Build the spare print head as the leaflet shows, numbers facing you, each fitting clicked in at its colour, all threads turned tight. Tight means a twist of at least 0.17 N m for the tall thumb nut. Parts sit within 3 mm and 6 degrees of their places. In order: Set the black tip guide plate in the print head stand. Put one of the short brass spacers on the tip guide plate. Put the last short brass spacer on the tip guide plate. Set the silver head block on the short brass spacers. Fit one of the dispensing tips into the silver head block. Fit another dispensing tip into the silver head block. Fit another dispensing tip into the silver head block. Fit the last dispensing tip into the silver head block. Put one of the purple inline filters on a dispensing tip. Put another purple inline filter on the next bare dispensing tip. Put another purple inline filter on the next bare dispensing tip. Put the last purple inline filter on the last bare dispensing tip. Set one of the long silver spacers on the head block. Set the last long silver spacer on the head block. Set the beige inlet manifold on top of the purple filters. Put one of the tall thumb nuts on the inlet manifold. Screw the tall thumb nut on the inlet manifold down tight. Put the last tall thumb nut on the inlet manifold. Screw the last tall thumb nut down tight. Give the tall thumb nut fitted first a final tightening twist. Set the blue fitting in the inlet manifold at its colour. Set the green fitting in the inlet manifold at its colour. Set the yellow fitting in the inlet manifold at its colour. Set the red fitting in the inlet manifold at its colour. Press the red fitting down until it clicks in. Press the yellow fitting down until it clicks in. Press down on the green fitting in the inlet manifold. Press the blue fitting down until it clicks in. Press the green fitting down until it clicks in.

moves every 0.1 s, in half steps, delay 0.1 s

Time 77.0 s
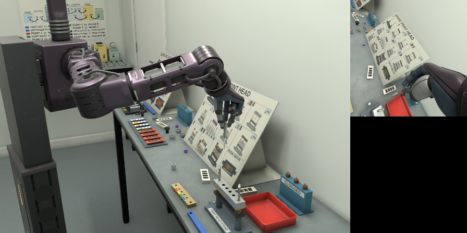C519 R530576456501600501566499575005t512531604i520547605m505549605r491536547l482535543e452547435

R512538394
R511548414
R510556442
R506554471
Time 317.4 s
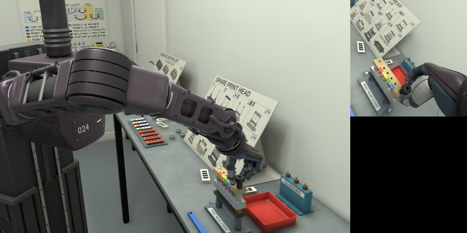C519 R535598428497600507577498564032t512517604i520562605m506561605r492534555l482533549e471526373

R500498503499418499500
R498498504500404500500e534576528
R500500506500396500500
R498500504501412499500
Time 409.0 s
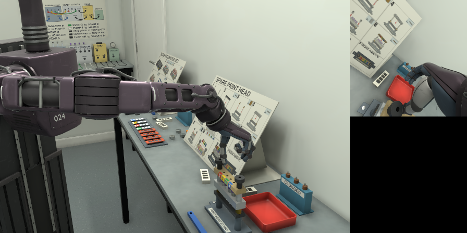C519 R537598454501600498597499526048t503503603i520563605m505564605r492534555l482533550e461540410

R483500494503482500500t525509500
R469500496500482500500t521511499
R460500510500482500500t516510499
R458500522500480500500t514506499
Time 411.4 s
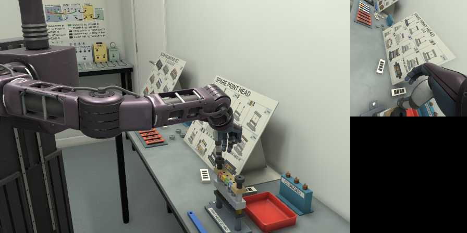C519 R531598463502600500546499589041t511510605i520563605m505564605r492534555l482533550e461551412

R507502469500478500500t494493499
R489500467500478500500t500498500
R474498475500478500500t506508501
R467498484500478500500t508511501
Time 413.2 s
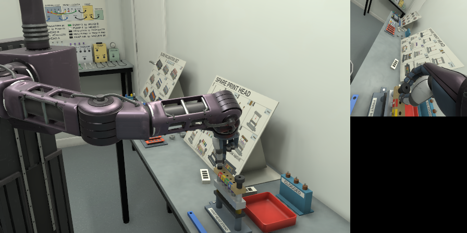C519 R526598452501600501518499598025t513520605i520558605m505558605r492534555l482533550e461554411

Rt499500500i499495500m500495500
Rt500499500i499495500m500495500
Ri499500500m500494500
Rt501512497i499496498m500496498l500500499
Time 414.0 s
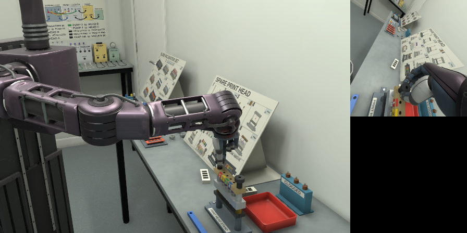C519 R526598452501600501518499598015t513524604i521553605m505551605r492534554l482533549e461554411

Rr500500498
Rr500500498l500500498
hold
Rr500500498l500500498
hold
R500500503500528500500
R501500504499566501500t502525490i498486495m501490495r500501498l500501499e471482445
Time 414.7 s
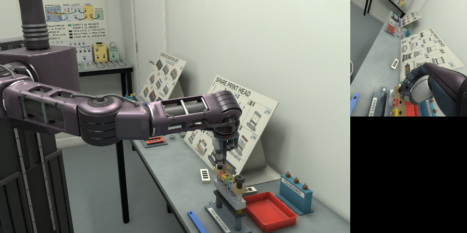C519 R526598452501600501518499598015t513524604i520553605m504551605r492534550l482533545e461554411

R500500503497592500500t502528488i497485494m501489495
R500500503499598499500t504530487i497484494m500488494r500501498l500501499
R498500504501596499500t506531486i497484493m499487493l500501499
R498500504501592499500t509533484i497484493m498485492r500501499e492458488
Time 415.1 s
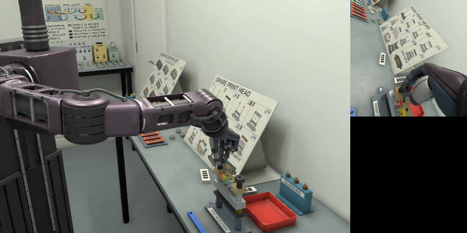C519 R526598452501600499564500577014t508525604i520552605m506551605r492535548l482534544e456548401

R498500504501594501500t510526489i497488495m499488494l500501499
R501498504500598500500t513523491i497490496m499489495
R503498503500604500500t514525490i498488496m501488495r499501499
R501498504499606499500t515529487i497487495m500486493e532488552
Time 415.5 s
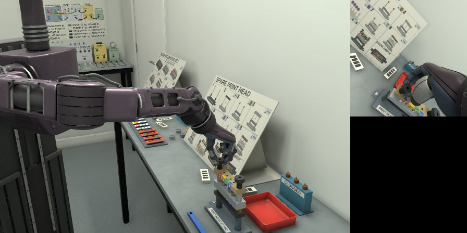C519 R526598452500600499597500526013t505525603i520551604m505551605r492535547l482535543e455541401

R501498504499596499500t515532484i497485493m499484492
R501498504499560499500t515533484
Rt516533484
R501498504500508500500t518533484i496485494m503486493
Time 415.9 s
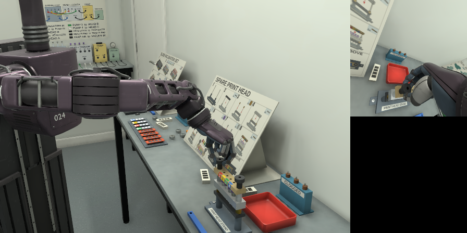C519 R526599452501600498595499468012t505526603i521550604m502550604r491536547l482535543e460540409

Ri496484493m504490495
R501498507
hold
R502498511t514529487
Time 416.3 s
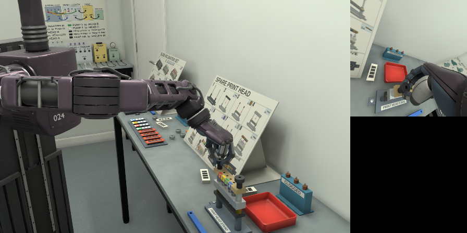C519 R526598451501600498594498465011t508526604i522551605m505548604r491536547l482535543e461540410

Rt507514496i497492498m500495498
Rt500499500i500501500m500501500
Rt500498500i500503500m500502500
Rt501496500i500505500m500504500
Rt504492500i500511500m500511500r500500501l500500501
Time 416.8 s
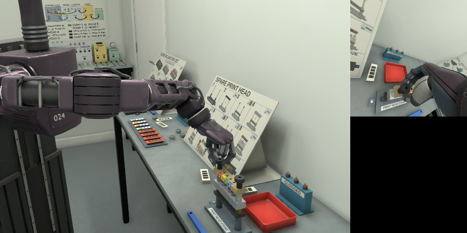C519 R526598451501600498594498465016t506523604i522553605m505550604r491536547l482535543e461540410

Rt506492500i499508500m500512500r500498505l500498504
Rt506494500i498505500r500499504l500499503
Rt503499500m500503500r501498504l501499505
Rr500499504
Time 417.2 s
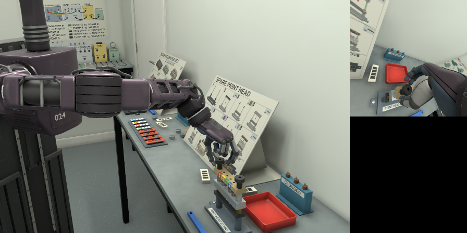C519 R527598453501600498594499465035t512515604i521562605m505563605r491535551l481534546e461540410

Rt500502500m500499500r500499504l501499503
Rr500500502
R500500503500498500500t500501501m500499501r500500501l500500501
R499500501500472500500r500500501l500500501
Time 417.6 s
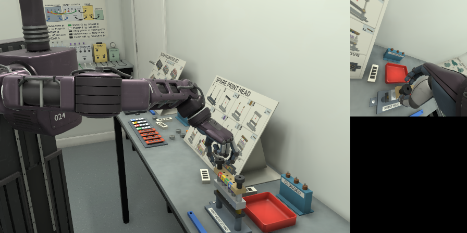C519 R527598452500600498594499465033t513517604i520562605m505562605r492533555l482533549e461540410

R499500501500434500500e478494461
R497498500500406500500
R496498501501398501500
R496498501501398501500
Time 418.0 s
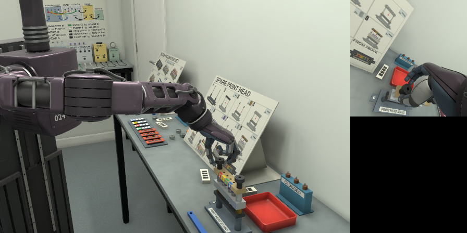C519 R526599452501600498600500509032t513517605i520562605m505561606r492533555l482533550e457540404

R499498501501402499500
R501498501501404499500
R501498501501404499500
R501500501500402500500
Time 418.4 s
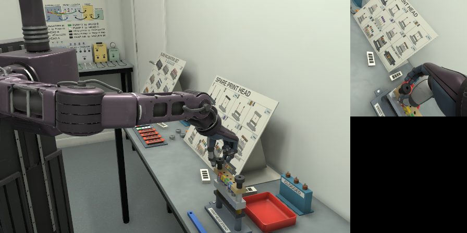C519 R526598452501600499574500567032t513517605i520562605m505561606r492533555l482533550e455545400

R500500503500398500500
R498500504501410499500
R497498506501444499500
hold
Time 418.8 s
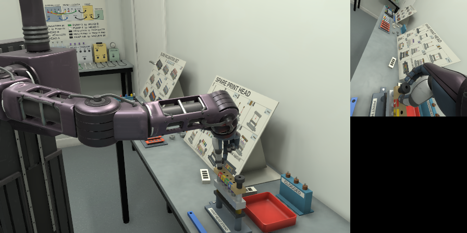C519 R527598452501600501522499598032t513517605i520562605m505561606r492533555l482533550e460553409

R499498501499496499500
hold
hold
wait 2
Rt500506500i500496501m500494500
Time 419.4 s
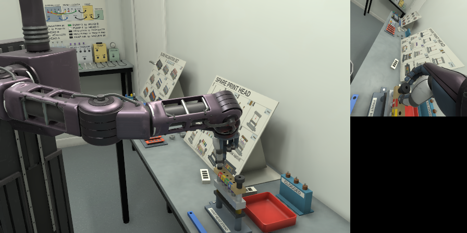C519 R527598452501600501518499598032t513517605i520562605m505561606r492533555l482533550e461554411

hold
Rt500506500i500495500m500494500
Rt500501500i500492500m500494500
Rm500494500
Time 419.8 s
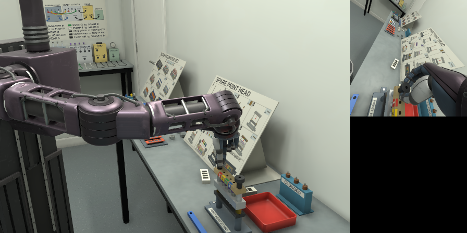C519 R527598452501600501518499598022t513522605i520557606m505555606r492533555l482533550e461554411

Ri500493499m500494499
Rt500502499i499497499m500498499
Rt501514496i499493497m500495497r500500499l500500499
Rt503527490i498488495m499490494r500500498l500500498
Rt504536483i497482493m499484492r500500497l501500498
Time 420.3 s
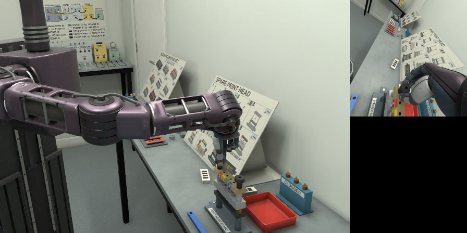C519 R527598452501600501518499598017t513522605i520552605m505551605r492533555l482533550e461554411

Rt505534484l501501498
Ri496482493r500500498l501501498
Ri495480492m501489494r500500498
Ri495480491r500500498l500500498
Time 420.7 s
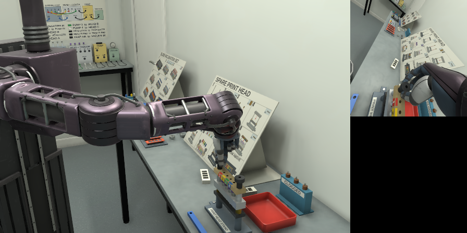C519 R527599452501600501518499598012t512525604i522552606m503547604r492533552l482534547e461554411

hold
Rr500500498l500500498
R496498504500514500500e495492486
R496498504500550500500
R496498504497582500500r500501498l500501498
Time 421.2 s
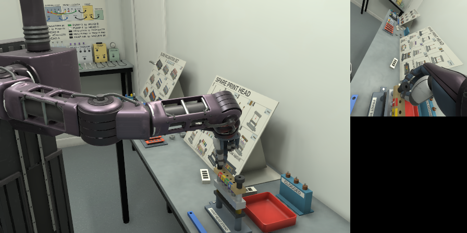C519 R527599452501600501524499597012t512525604i522552605m504547604r492533549l482534545e461553410

R496498504499598499500t507531486m500490495
R498498504500596500500
R498498504501594499500t514531485m500486493r500501499l500501499
R498498504500592500500t517531485m500485492
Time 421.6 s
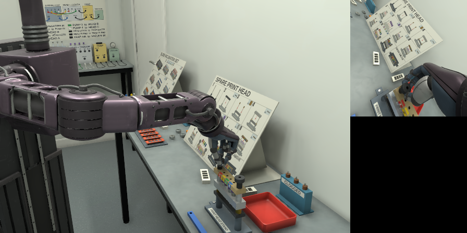C519 R526599452501600499576500565009t503527602i522549605m504549605r492534548l482535543e455547400

R498498504500596500500t519530485i494483492e507468513
R501496504500602500500
R501496507500606497500t514529486i493483493m504486493r499501500
R502496509499606499500e535484562
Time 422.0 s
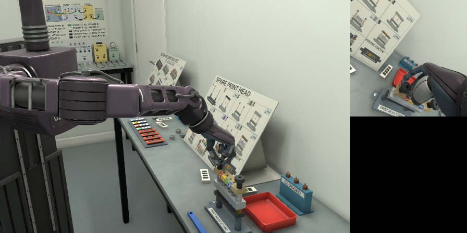C519 R526599452500600499600500508002t502532601i526548604m501545603r492535547l482535542e456540402

R502496509499578499500
Rt514518491m502485492
R497498508499510501500
Rt514515493i492486494m501483491
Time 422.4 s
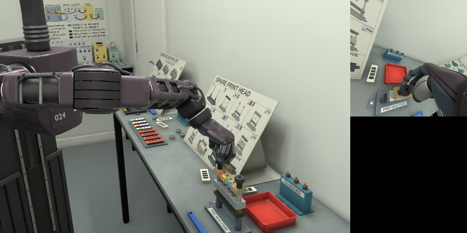C519 R527598452501600498594498466000t501545596i524544604m504547605r491536547l482535542e460538410

Rt514515493m499482490
Rt513513494i492487494m499483491l500500501
Rt510501501i495494497m500493496r500500501l501499503
Rt506482506i496510500m500508499r500498506l501497504
Rt507473507i497517501m500514500r501498507l501498506
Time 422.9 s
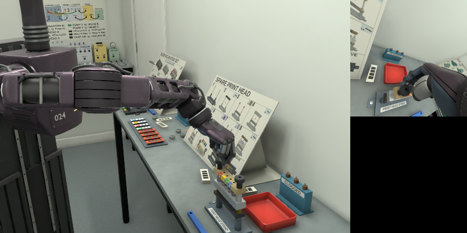C519 R527598451501600498594498466000t502545597i524544605m506547606r491536547l482535543e461538410

Rt509469508i499516500m500514500l500499503
Rt511466507i499510500m500509500r500500504
Rt514463507i499503500m500503500r500500502l500500502
Rt516461505
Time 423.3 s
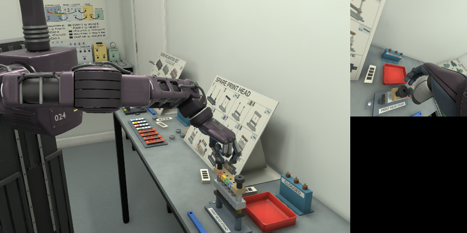C519 R528597451502600498594498466011t503538598i521561605m506561605r492534554l482533548e461537410

Rt519465503
Rt509489500
Rt499510501
Rt494516501
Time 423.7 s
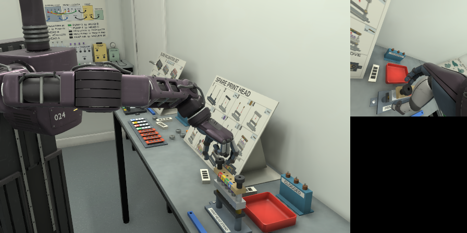C519 R527599453500600498594499466049t520500603i520562606m506562605r492534556l482533550e461538411

Rt495514501
Rt496507500
hold
hold
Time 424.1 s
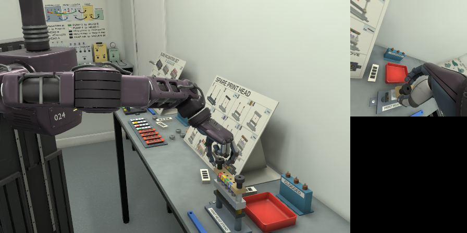C519 R527598452500600498594499466033t514516605i520562606m506562605r492534556l482533550e461538411

hold
Rt500501500
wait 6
R499498501500484500500
R499498501500442500500
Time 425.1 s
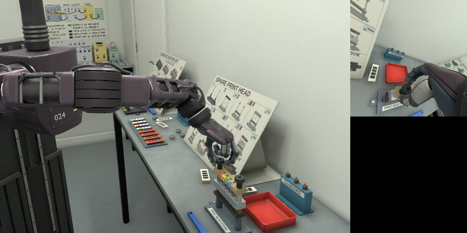C519 R527598452500600498594499466032t513517605i520562606m506562605r492534556l482533550e461538411

R499498501500406500500e468504445
R497500500500394500500e468496450
R497498500503398500500
R499498501501404499500
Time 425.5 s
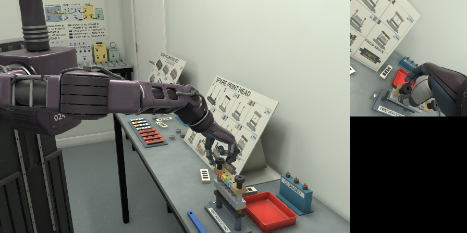C519 R526599452500600498597500523032t513517605i520562606m506562605r492534556l482533550e457538403

R500496503501406499500
R501498501501416499500
R500498503501446499500
R498500504
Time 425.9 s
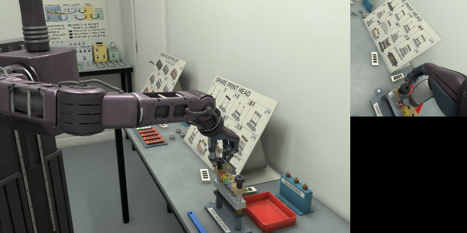C519 R527598452501600500569499573032t513517605i520562606m506562605r492534556l482533550e455545400

hold
hold
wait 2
Rt500506500i500494500m500495500
R498498504500498500500
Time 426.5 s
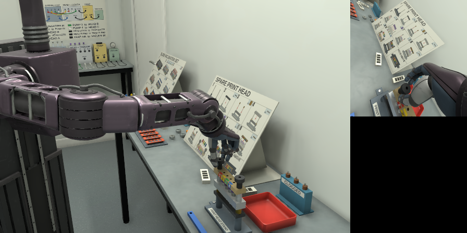C519 R527598452502600500565499576032t513517605i520562606m506562605r492534556l482533550e455547400

Rt500506500i500494500m500495500
Rt500500499i500494500m500495500
R500500503i500494500m500495500
Ri500494500m500495500
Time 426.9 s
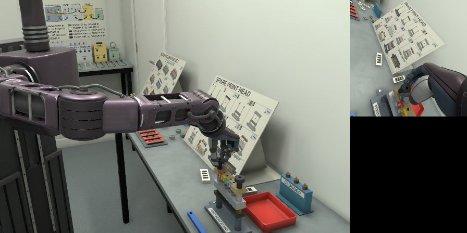C519 R526598452502600500564499577022t513521605i520554606m506556605r492534556l482533550e455547401

Ri500497500m500495500
Ri500499499m500495500
Rt500502500i500497499m500499499
Rt502519495i498488496m499492496r500500498l500500499
Rt504533487i497482493m499486492l501500498
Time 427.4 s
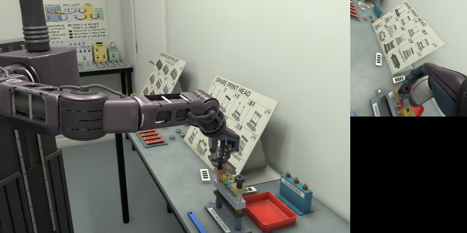C519 R527598453502600500564499577019t513519604i520551606m506551606r492534556l482533550e455547401

Rt503531488r500500497
Rt503531487i495482492m499485492l501500498
Rt504533486i493482492m497484492r500500498l500500498
Rt506536483i492480491m496482491r500500498l500500498
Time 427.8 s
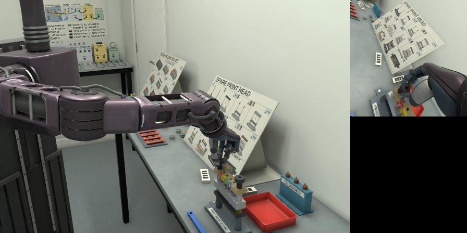C519 R527599452502600500565499576014t512522604i525548605m509549605r492534553l483533548e455547401

Rt507540479i490480490m495481489r500500498l500500498
Rt507541478i490479489r500500498
Rt508537482i495479490m497483490r500500498l500500498
R499498501500508500500t510538480i495477489m498482489r500500498
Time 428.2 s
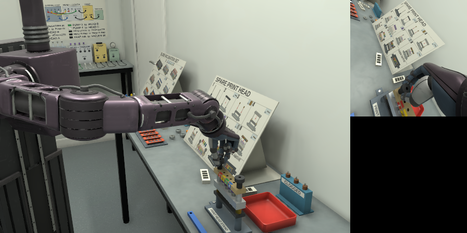C519 R527598452502600500564499577014t510523604i520549606m506549605r492533550l482533545e455547401

R499498501500536500500t510540478i495477488m498481488l500501498
R497498503499566501500r499501498
R497498503499586501500e501454504
R499498501499594499500
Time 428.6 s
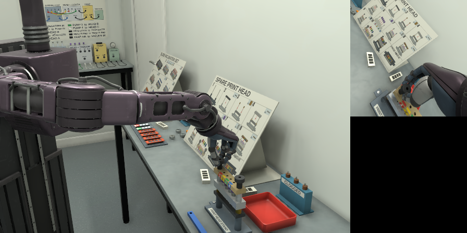C519 R526599453501600500583500556013t506523603i521548605m506551605r492534548l482534543e455543400

R500498500499598499500t518539479i495479489m497477487r500501499l500501499
R499498499499606499500
R499496499497604500500t518538480i494478489m497476487r500501500
R499496499497570500500
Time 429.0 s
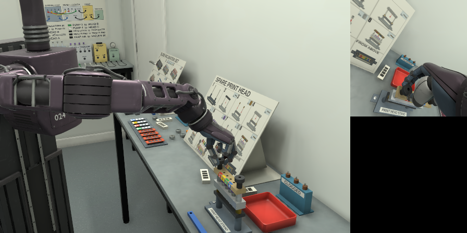C519 R527599453501600499600499494006t497529600i521544604m506551605r492535547l482535543e457539404

R497496497497532500500
Ri495483491m497474485r500501500
Rt524531484i494482490m497474486
R492498497499502501500t519519491i494484492m497477488
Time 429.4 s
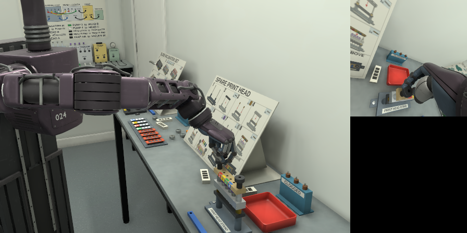C519 R527599453501600499596498473000t495545594i519539604m506549606r492536547l482535543e460539409

Rt518515494i496486493m498478488l500500501
Rt512492506i499501499m499493495r500498502l500500502
Rt505470512i502520503m499509499r500499504l501498506
Rt504465512i502524502m500513499r500498507l500498504
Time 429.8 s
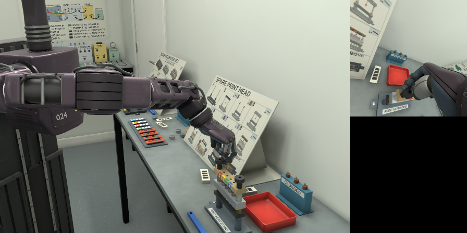C519 R528599454501600498596498472000t505552593i519539604m506550606r492535548l482535544e460539410

Rt504460512i501523501m500511499
Rt505455510l500500501
Rt506450508i500504500r500500502l501500501
Rt506445506
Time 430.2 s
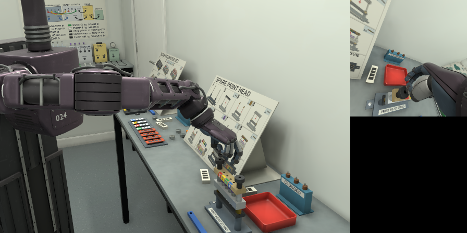C519 R529598451502600498596498471006t513544595i520563605m506562605r492533555l482533548e460538409

Rt506445505l500500501
Rt502447504l500500502
Rt501447503
Rt506446503
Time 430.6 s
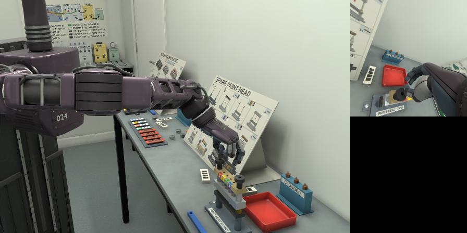C519 R530597450502600498595497470011t515540598i520563605m506563605r492534556l482533549e460538409

Rt506446503
Rt504444502
Rt502443501
Rt500443501
hold
